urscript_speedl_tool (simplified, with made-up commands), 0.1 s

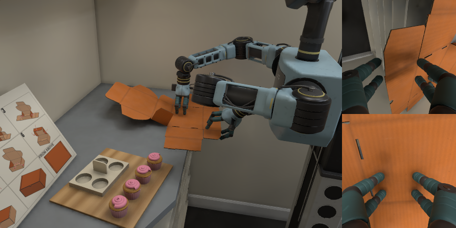R 71 587 1233, 0 100 1, -18 1 -98, 48, tips 18 -33 131, 19 31 130, -19 32 130, -19 -33 131. L 213 596 1059, -52 79 33, -81 -57 9, 62, tips 19 39 131, 19 -39 131, -19 -39 131, -19 39 131. Base. Camera 1463, 1 45 89, 100 -3 0

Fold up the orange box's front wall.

right: speedl(in_tool([0.000, 0.000, 0.000, 0.00, 0.00, 0.00]), a=5)
right: rq_move(129)
right: set_thumb([0.000, 0.000, 0.000])
right: set_index([0.000, 0.000, 0.000])
right: set_middle([0.000, 0.000, 0.000])
right: set_ring([0.000, 0.000, 0.000])
left: speedl(in_tool([-0.032, 0.058, -0.053, 0.15, -0.10, -0.08]), a=5)
left: rq_move(114)
left: set_thumb([0.000, 0.000, 0.000])
left: set_index([0.000, 0.000, 0.000])
left: set_middle([0.000, 0.000, 0.000])
left: set_ring([0.000, 0.000, 0.000])
set_base([0.000, 0.000, 0.00])
